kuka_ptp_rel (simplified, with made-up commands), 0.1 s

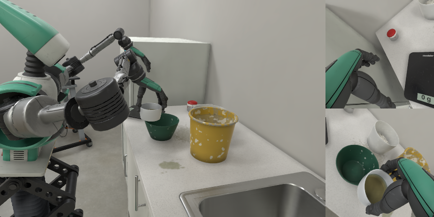R joints 120 41 -87 118 78 -83 68, 466 -43 172, 0 0 -100, 98 19 0, 81, tips 15 -1 125, 21 95 126, 4 96 125, -12 91 121, -28 93 108. L joints 102 78 -57 101 83 -91 21, 497 395 241, 0 0 -100, -100 0 0, 96, tips 15 12 123, 21 -106 124, 4 -106 125, -13 -107 122, -28 -104 102. Torso joints 219. Camera 268 -880 478, 27 90 -34, 96 -27 4

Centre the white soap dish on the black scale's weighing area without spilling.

R: PTP_REL {A1 -0.69, A2 -3.92, A3 0.51, A4 -3.29, A5 0.00, A6 0.95, A7 -1.44}
R: GRIP(66.8)
L: PTP_REL {A1 0.01, A2 -0.09, A3 -0.01, A4 -0.08, A5 -0.04, A6 -0.02, A7 -0.01}
